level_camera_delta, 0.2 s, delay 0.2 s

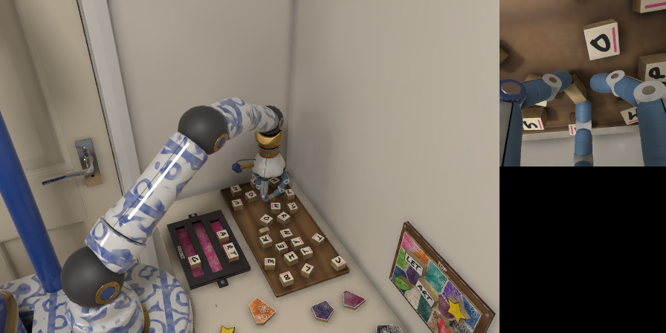R 44 904 1024, 1 100 0, 27 0 96, 24, tips 0 -21 146, 15 9 144, -19 12 146. Camera 934, -1 62 79, 100 1 0

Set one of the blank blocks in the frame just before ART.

R497474497500501500485t500504498i499500500m504495498
